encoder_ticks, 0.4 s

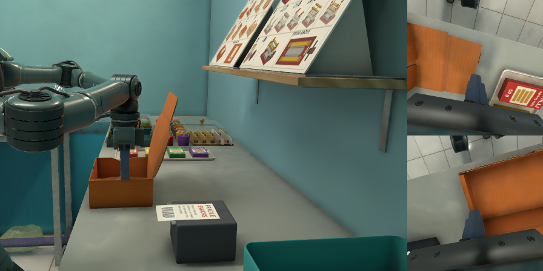R joints 80 33 -78 100 -97 98 -113, 455 -118 84, 0 0 -100, 3 100 0, 0. L joints 89 55 -97 105 -92 81 -129, 447 250 41, 0 -2 -100, 0 100 -2, 0. Torso joints 322. Base. Camera 460 -1040 361, 19 96 -19, 98 -19 4
2953,2423,1162,3189,939,3162,767,0,3056,2671,942,3245,998,2975,576,0,322,0,0,2048

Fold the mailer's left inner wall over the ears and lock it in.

2945,2422,1156,3183,934,3155,762,0,3044,2671,893,3224,958,2944,554,0,320,0,0,2048
